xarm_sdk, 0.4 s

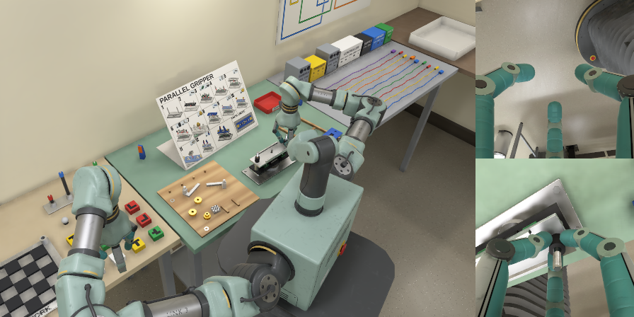R 327 -510 93, 0 1 -100, -96 -27 0, 12, tips 0 -12 146, 14 7 146, -12 8 146. L 353 320 299, 0 0 -100, 0 -100 0, 50, tips 0 33 147, 29 -16 147, -29 -17 146. Base. Camera -174 647 1130, 39 -63 -67, -84 -55 3
right.set_servo_cartesian([327.2, -510.3, 92.8, -180.0, 0.5, -74.1])
right.set_gripper_position(73)
right.move_thumb(0.0, -11.9, 146.4)
right.move_index(13.7, 7.3, 146.1)
right.move_middle(-12.5, 8.0, 145.9)
left.set_servo_cartesian([353.3, 320.5, 298.5, -179.9, 0.1, 0.1])
left.set_gripper_position(300)
left.move_thumb(0.0, 33.2, 146.8)
left.move_index(28.6, -16.3, 146.6)
left.move_middle(-28.7, -16.5, 146.1)
base.move(0.0, 0.0, 0.0)

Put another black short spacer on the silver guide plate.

right.set_servo_cartesian([327.3, -510.3, 92.6, -180.0, 0.5, -74.1])
right.set_gripper_position(112)
right.move_thumb(0.0, -18.0, 146.6)
right.move_index(15.0, 8.7, 146.4)
right.move_middle(-13.9, 9.1, 146.2)
left.set_servo_cartesian([353.6, 320.6, 298.4, -179.9, 0.1, 0.0])
left.set_gripper_position(302)
left.move_thumb(0.0, 33.4, 146.9)
left.move_index(28.9, -16.4, 146.7)
left.move_middle(-28.7, -16.6, 146.0)
base.move(0.0, -0.1, 0.0)
